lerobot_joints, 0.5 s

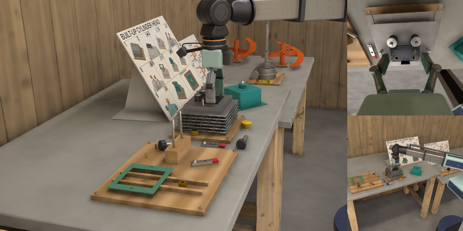R joints -49 92 152 144 0 -92 -132, 545 571 86, 0 0 -100, 1 -100 0, 78. Torso joints 604. Base. Camera 205 1755 446, 35 -88 -32, -94 -35 -4
{"j1.pos": -49.1, "j2.pos": 92.4, "j3.pos": 151.6, "j4.pos": 144.0, "j5.pos": 0.1, "j6.pos": -92.3, "j7.pos": -131.6, "grip.pos": 82, "t1.pos": 604.0, "forward.pos": 0.0, "left.pos": 0.0, "turn_left.pos": 0.0}

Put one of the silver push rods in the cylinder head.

{"j1.pos": -50.0, "j2.pos": 96.7, "j3.pos": 163.0, "j4.pos": 155.6, "j5.pos": 0.1, "j6.pos": -96.5, "j7.pos": -120.5, "grip.pos": 82, "t1.pos": 604.0, "forward.pos": 0.0, "left.pos": -0.1, "turn_left.pos": 0.0}
